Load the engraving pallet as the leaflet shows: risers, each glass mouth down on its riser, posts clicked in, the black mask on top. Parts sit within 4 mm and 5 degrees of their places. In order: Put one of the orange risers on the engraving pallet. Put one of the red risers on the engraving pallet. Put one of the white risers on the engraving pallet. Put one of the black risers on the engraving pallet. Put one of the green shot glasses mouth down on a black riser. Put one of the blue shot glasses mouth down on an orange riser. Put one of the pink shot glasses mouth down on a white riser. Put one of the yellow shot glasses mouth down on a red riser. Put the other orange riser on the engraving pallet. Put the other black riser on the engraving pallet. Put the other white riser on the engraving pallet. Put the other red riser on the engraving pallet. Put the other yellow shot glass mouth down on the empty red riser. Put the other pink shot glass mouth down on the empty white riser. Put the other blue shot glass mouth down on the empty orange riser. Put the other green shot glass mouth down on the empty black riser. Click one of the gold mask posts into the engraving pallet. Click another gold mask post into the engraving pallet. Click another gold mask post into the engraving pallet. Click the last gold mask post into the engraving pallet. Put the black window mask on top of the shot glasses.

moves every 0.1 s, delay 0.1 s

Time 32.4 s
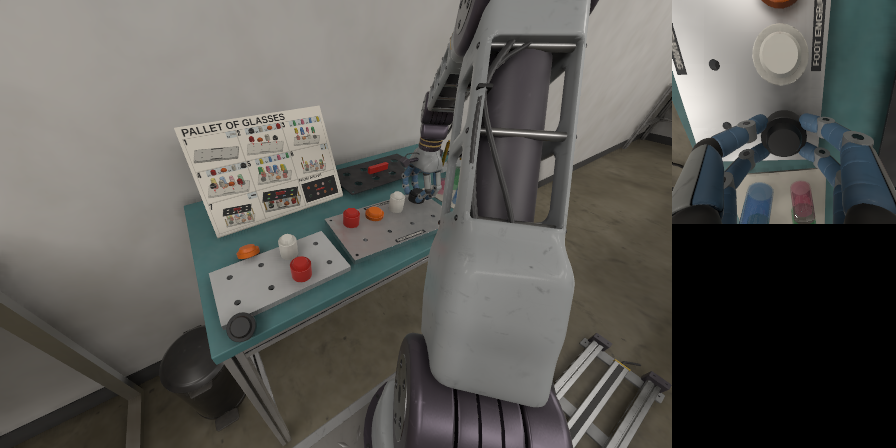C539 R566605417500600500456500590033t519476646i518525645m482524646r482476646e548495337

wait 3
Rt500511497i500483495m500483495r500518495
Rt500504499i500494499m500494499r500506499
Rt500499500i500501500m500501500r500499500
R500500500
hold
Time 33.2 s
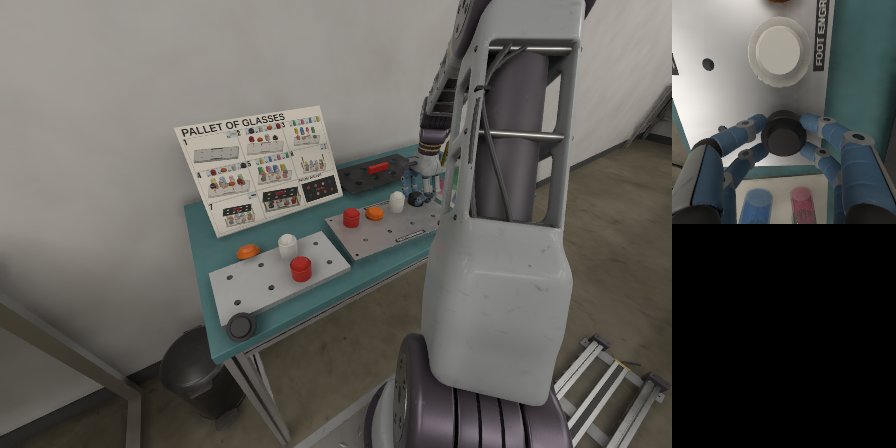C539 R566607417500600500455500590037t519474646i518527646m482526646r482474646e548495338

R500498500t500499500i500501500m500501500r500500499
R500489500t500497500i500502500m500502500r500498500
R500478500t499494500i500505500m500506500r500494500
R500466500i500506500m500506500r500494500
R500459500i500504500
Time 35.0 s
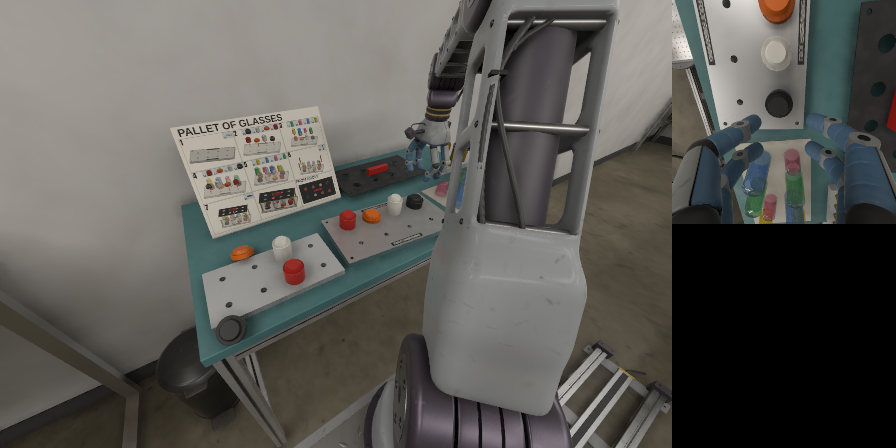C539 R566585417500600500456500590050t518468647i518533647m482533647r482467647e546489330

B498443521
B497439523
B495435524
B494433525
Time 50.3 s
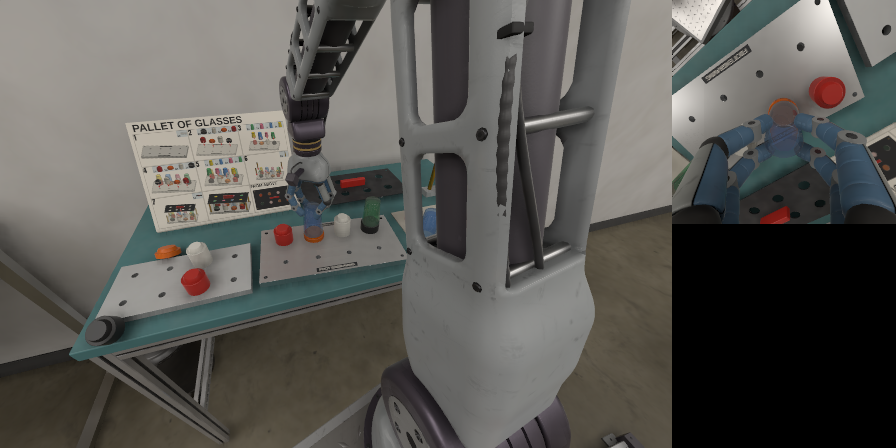C539 R486591376500600500405500530023t518481646i518519646m482519646r482480646e518476304

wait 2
Rt500508497i501490496m501491497r501509497
Rt500503499i500496499m500497499r500503499
Rt500499500i500500501m500501500r500499500
R500499500i500501500
R500497500t500499500r500499500
R501493500t500499500i500501499m500501500r500499500
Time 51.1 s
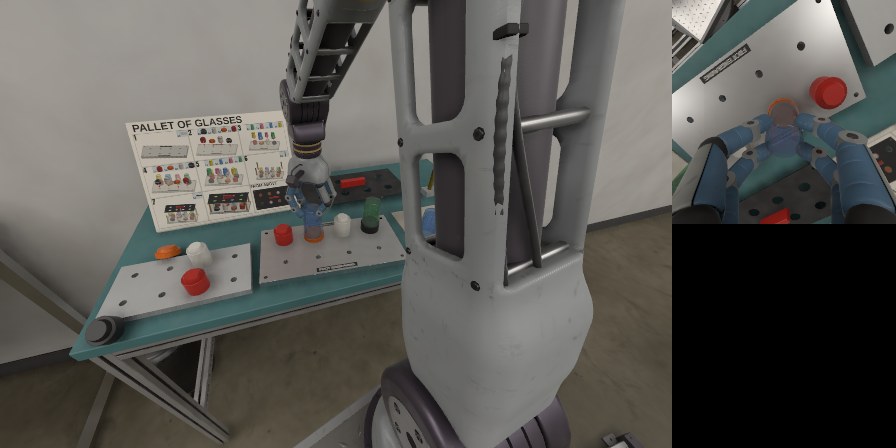C539 R486591376500600500405500530026t519479646i518521647m482521646r482479646e518476304

R502479500t500497500i500502500m500503500r500497500
R506466502500499500500t500492500i500507500m500507500r500493500
R521467506500495500500i500507500m500507500r500493500
R537477512500492500500
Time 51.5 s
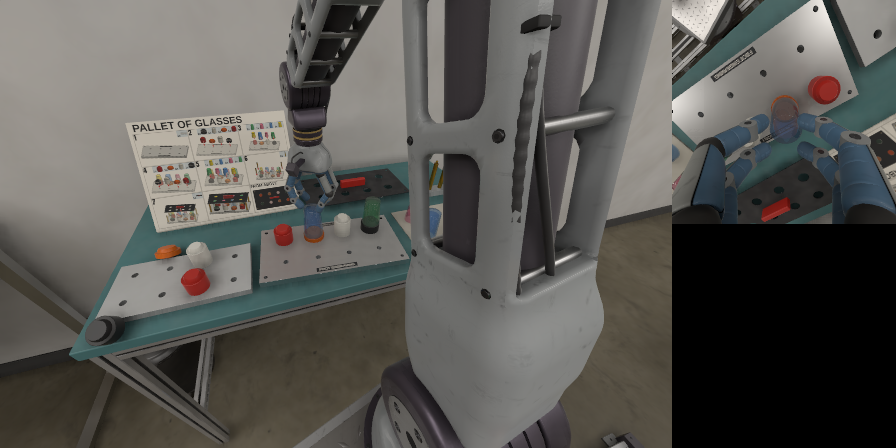C539 R487583376500600500405500530033t519475647i518524646m482524646r482476646e520474300

R546488515500491499500
R549498515500490499500
R550504515500490500500
R550506516500490500500
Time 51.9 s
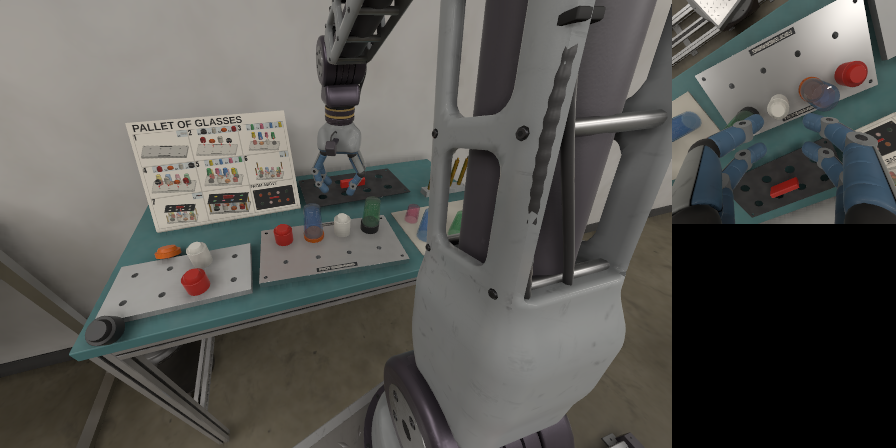C539 R505576382500600500401500517043t519470647i518529646m482529646r482471646e526473299

R550507516500490499500
R550508516500489499500
R550508516501489499500
R549510515500490499500
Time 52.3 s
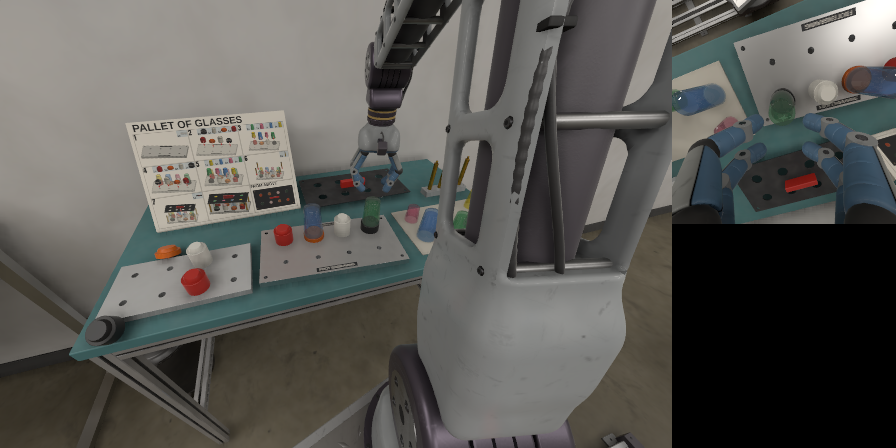C539 R527579389499600500400499501043t519470647i518529646m482529646r482471646e532475304

R548512515500490499500
R547517515500491499500
R542525513501492499500
R534532510501493499500
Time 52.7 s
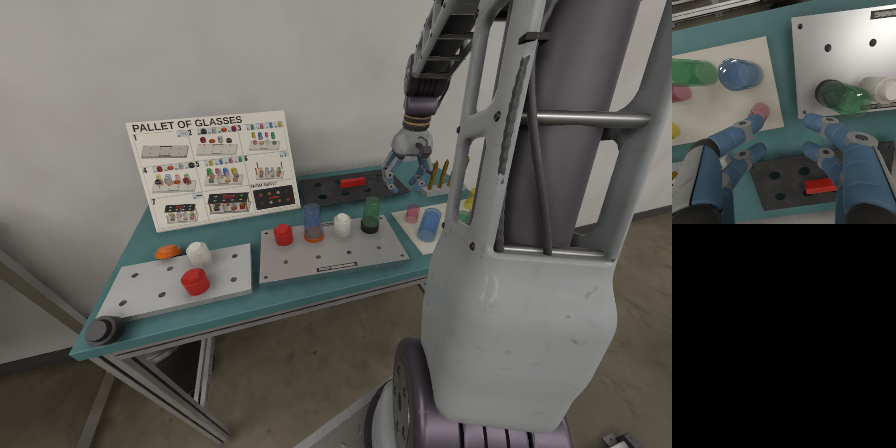C539 R548585396499600499401499486043t519470647i518529646m482529646r482471646e538478313

R520529506500496499500
R508523503500498500500
R501514501
R500507499
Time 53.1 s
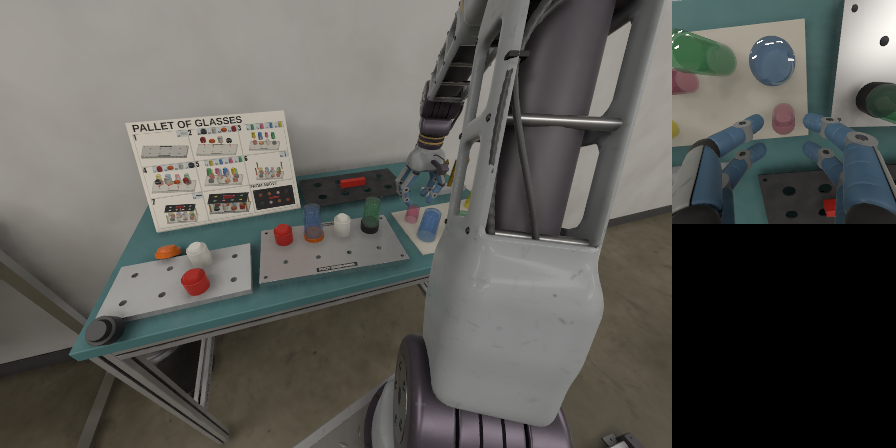C539 R558597399500600500402500479043t519470647i518529646m482529646r482471646e543483321

R500503499
R500502500
hold
hold
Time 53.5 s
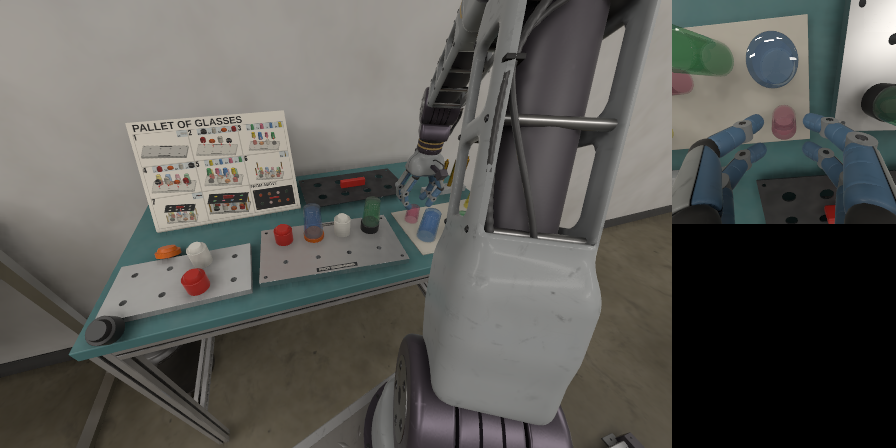C539 R558599399500600500402500479043t519470647i518529646m482529646r482471646e543483322

hold
R500509501t500503500i500497500m500497500r500503500
R500518501t500507500i500494500m500494500r500506500
R500518500t500510500i500491500m500491500r500509500
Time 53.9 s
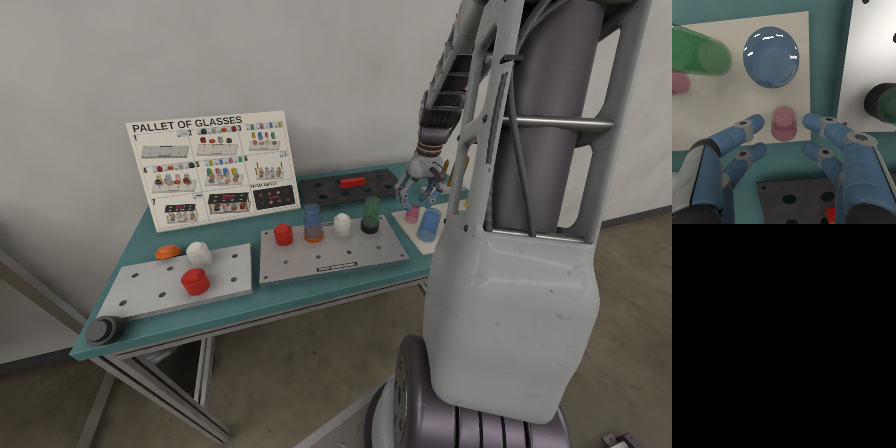C539 R558602399500600500402500479040t519472647i518528646m482528646r482472646e544484323

R500512499t500511500i500489500m500489500r500510500
R500507500t500501500i500499500m500498500r500502500
Rt500509497i500487496m500487496r500513496
Rt500502500i500499500m500499500r500500501
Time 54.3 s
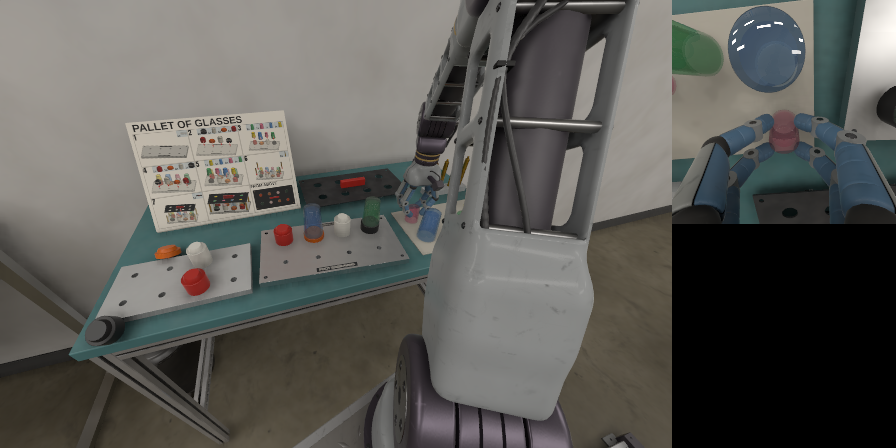C539 R558607399500600500402500479022t519481646i518519646m482519646r482481646e544486326

Rt500503501i500498501m500498501r500502501
Rt500506498i500491497m500491497r500509497
Rt500517492i500475488m500475488r500525488
R500498500t500517491i500476488m500475487
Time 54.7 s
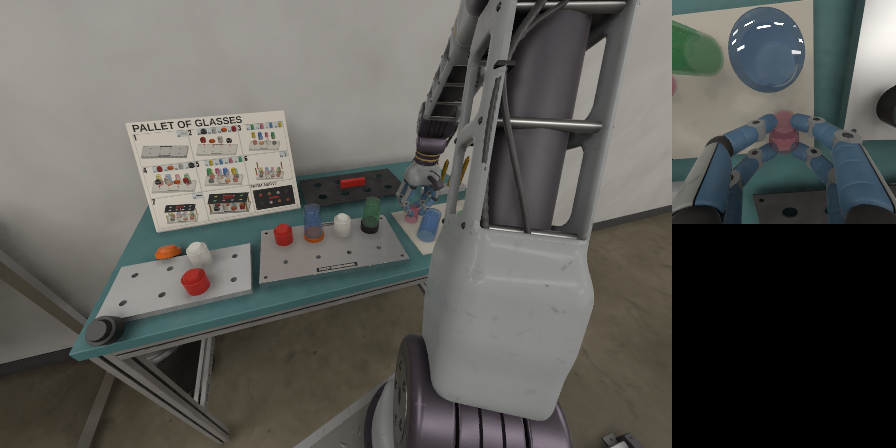C539 R558606399500600500402500479011t519486646i518514645m482513645r482486645e544486326

R500486500t499516492i500476488m500476488r500524488
R498473500
R492460497
R484453495m500476487r500525487
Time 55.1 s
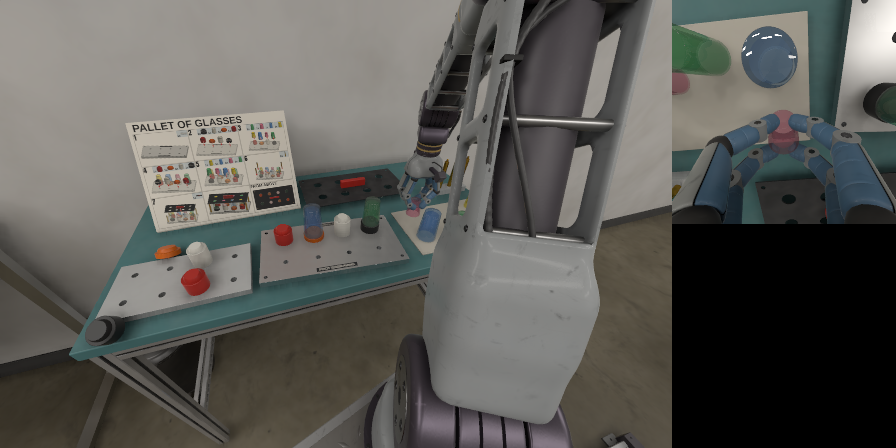C539 R558599399500600500402500479009t519488645i518513645m482512645r482487645e543484322

R474454491
R465462488t499517491i500473485m500473484r500528485
R458469485t499519490i500471484m500471483r500529484
R454475484t499520489i500469482m500470481r500531482
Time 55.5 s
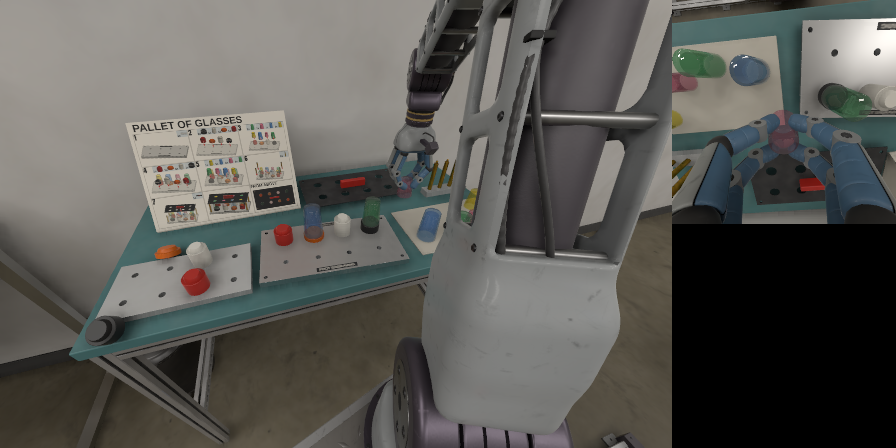C539 R545580394500600500402500479008t519489644i518513645m482512645r482487645e538477311

R452480483
R450485483
R449491482t499519490
R450499483
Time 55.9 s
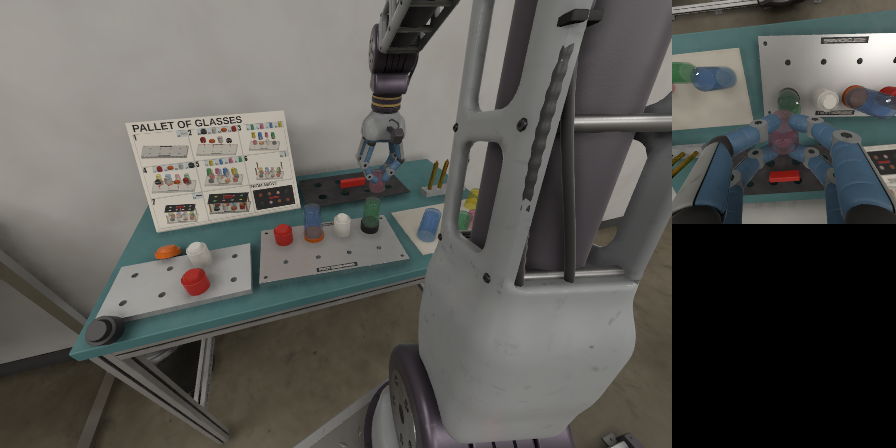C539 R524572387500600500402500479008t520489644i518513645m482511645r482487645e531474300

R455515485
R464529487
R479532493
R492526497t498518490i501470482
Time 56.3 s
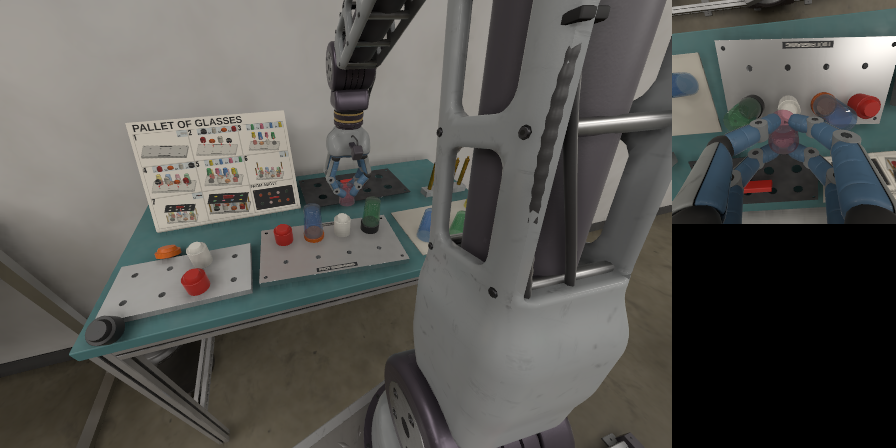C539 R506580380500600500402500479007t520490644i518513645m482511645r482487645e526473299

R498517500t498517491i501470483r501530483
R499509500
R500504500
hold
